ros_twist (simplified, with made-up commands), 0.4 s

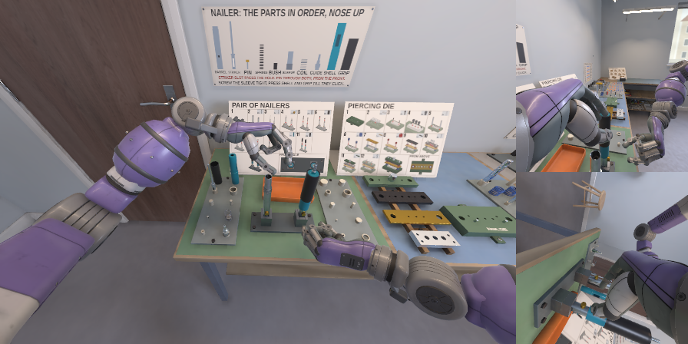R 434 -89 885, 87 37 -34, -39 92 0, 18, tips 15 24 124, 15 70 126, 6 44 74, -10 40 66. L 488 19 1042, -35 -62 -70, -54 74 -39, 24, tips 15 -27 124, 23 -66 126, 6 -66 125, -10 -40 66. Base. Head 10 42. Camera 177 14 1295, 73 13 -67, 17 -99 0

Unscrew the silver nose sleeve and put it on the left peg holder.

right_twist: {linear: {x: 0.000, y: 0.000, z: 0.000}, angular: {x: 0.00, y: 0.00, z: 0.00}}
right_gripper: {position: 0.018}
right_thumb: {thumb_x: 0.000, thumb_y: 0.000, thumb_z: 0.000}
right_index: {index_x: 0.000, index_y: 0.000, index_z: 0.000}
right_middle: {middle_x: 0.000, middle_y: 0.000, middle_z: 0.000}
right_ring: {ring_x: 0.000, ring_y: 0.000, ring_z: 0.000}
left_twist: {linear: {x: 0.005, y: 0.014, z: -0.006}, angular: {x: 0.37, y: -0.42, z: -0.44}}
left_gripper: {position: 0.024}
left_thumb: {thumb_x: 0.000, thumb_y: 0.000, thumb_z: 0.000}
left_index: {index_x: 0.000, index_y: 0.000, index_z: 0.000}
left_middle: {middle_x: 0.000, middle_y: 0.000, middle_z: 0.000}
left_ring: {ring_x: 0.000, ring_y: 0.000, ring_z: 0.000}
cmd_vel: {linear: {x: 0.000, y: 0.000}, angular: {z: 0.000}}
head: {pan: 0.00, tilt: 0.00}
